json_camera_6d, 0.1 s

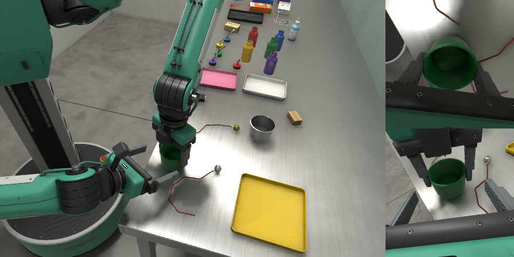R -91 84 662, 61 -17 77, 73 51 -46, 110. L -53 69 712, -7 71 70, 72 52 -45, 74. Camera 597, 6 -71 -71
{"right": {"position": [-0.091, 0.084, 0.662], "rotation": [0.317, -0.844, -0.433, 0.727, 0.509, -0.461], "gripper": 0.110}, "left": {"position": [-0.053, 0.069, 0.712], "rotation": [0.686, -0.480, 0.547, 0.725, 0.520, -0.452], "gripper": 0.074}}

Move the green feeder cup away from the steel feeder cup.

{"right": {"position": [-0.089, 0.086, 0.663], "rotation": [0.317, -0.838, -0.445, 0.721, 0.517, -0.461], "gripper": 0.110}, "left": {"position": [-0.054, 0.074, 0.716], "rotation": [0.686, -0.479, 0.548, 0.724, 0.519, -0.453], "gripper": 0.066}}
